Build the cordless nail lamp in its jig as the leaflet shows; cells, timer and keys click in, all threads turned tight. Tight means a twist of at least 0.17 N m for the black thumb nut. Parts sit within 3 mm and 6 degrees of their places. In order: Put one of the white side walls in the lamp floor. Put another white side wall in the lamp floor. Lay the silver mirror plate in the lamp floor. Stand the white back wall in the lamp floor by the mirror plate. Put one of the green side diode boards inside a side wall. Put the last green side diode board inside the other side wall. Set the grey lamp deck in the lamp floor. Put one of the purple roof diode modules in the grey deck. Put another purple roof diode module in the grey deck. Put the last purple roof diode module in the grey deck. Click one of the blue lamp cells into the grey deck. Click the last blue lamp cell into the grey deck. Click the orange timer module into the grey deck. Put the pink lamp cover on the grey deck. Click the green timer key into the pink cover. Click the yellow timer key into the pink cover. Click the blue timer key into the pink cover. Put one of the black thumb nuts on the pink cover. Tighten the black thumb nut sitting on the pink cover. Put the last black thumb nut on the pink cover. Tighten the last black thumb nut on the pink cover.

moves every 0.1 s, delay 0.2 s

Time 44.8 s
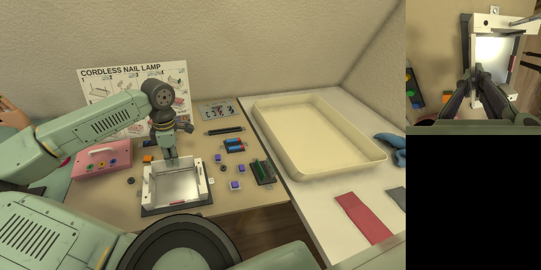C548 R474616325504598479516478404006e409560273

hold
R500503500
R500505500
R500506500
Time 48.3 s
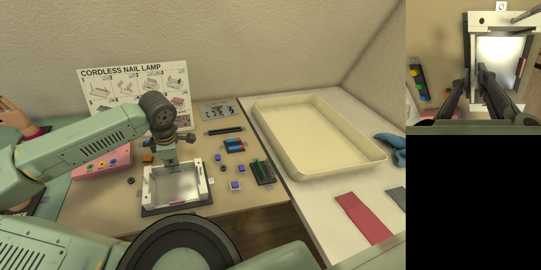C548 R475614323500600501518501402018e407558263

R547470502500472500500
R560486502500466500500e526468549
R565497503500463499500e530485561
R566506503499461499500e532503569
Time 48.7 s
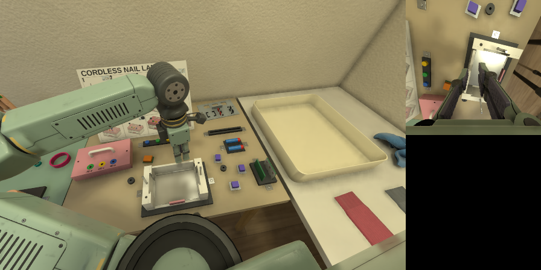C548 R489600323499600501548501412021e415543277

R567509502500459499500e539509571
R567511502500459499500e545509567
R566511503500461499500e550505559
R566512502500463499500e555509555
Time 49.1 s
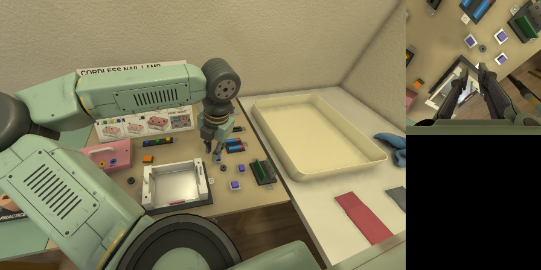C548 R515602324499600500587501451021e431544304

R565514502501465499500e558507547
R555516502501472499500
R544517502500479499500
R528517502500487499500
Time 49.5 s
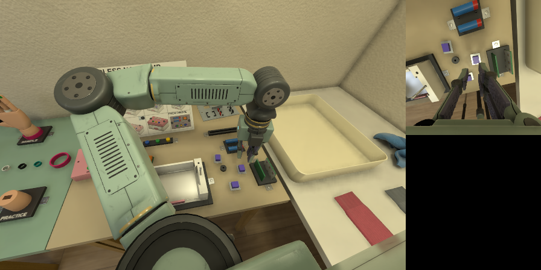C548 R542607324500600500600500500021e454545323

R513515501500493499500
R504509501
hold
hold
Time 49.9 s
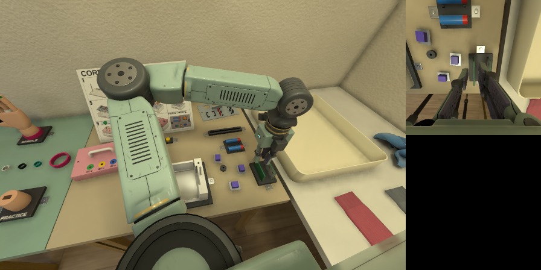C548 R552613325500600499599500517021e461545326

hold
hold
R500507500
R500514500
R500515500
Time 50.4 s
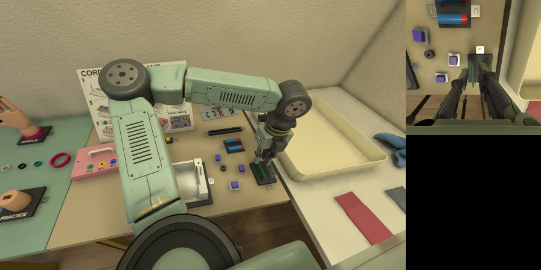C548 R552614325501600500599499516021e461546327

R500511501501500501500
R500506500
hold
hold
